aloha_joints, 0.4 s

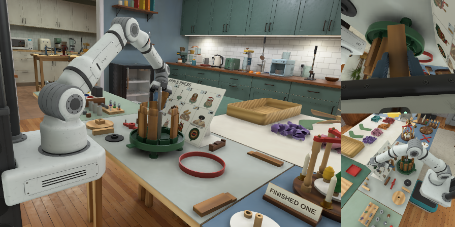R joints -22 45 80 -20 96 -47, 550 114 155, -45 -55 -70, 89 -36 -29, 35. Torso joints 409. Base. Camera -151 -797 428, 63 73 -26, 77 -63 7
[-0.382, 0.791, 1.393, -0.355, 1.674, -0.827, 0.32, 0.409, 0.000, 0.000, 0.000]

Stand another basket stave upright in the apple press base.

[-0.247, 0.723, 1.509, -0.331, 1.710, -0.408, 0.23, 0.409, 0.000, 0.000, 0.000]
